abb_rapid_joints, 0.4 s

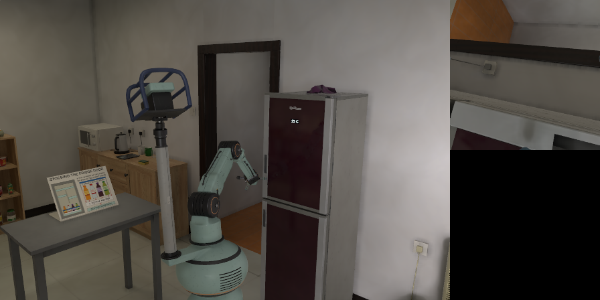R joints 60 49 83 140 35 -116, 455 -663 1036, 74 -60 -31, -10 -56 82, 142, tips 0 -82 147, 71 41 147, -72 41 146. Torso joints 290. Base. Camera -1460 849 1761, 81 -55 -21, -56 -83 0
MoveAbsJ [60.4,48.9,83.1,139.8,35.2,-116.3], vmax, fine, tool0;
g_MoveTo 142.1;
Set_thumb [0.0,-82.2,146.8];
Set_index [70.7,41.0,146.8];
Set_middle [-71.5,41.5,146.2];
Set_torso [289.7];
Set_base [0.0,0.0,0.0];

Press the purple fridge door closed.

MoveAbsJ [59.9,49.9,80.9,141.4,33.1,-116.6], vmax, fine, tool0;
Set_thumb [0.0,-82.4,146.1];
Set_index [70.2,40.2,147.3];
Set_middle [-70.9,41.1,146.8];
Set_base [0.2,0.1,0.0];
